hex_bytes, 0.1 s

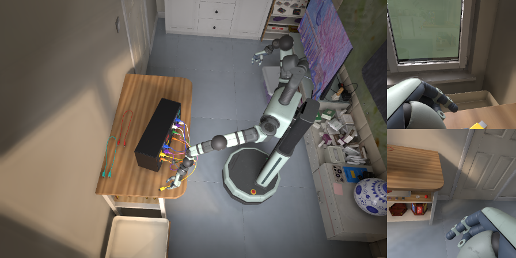R 544 1334 1480, -17 85 -49, -77 20 61, 21, tips 13 16 104, 13 63 105, 5 37 62, -8 34 56. L -79 1598 616, -76 65 -10, -14 -1 99, 16, tips 13 -19 104, 13 -59 105, 5 -36 62, -9 -34 56. Base. Camera 1658, 5 83 55, 100 -5 0

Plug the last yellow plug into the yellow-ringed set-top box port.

800800800800800800BC48008008008008008008008008008008008007FC7FD824800800800CEC800800800800800800800800800800800800800800800
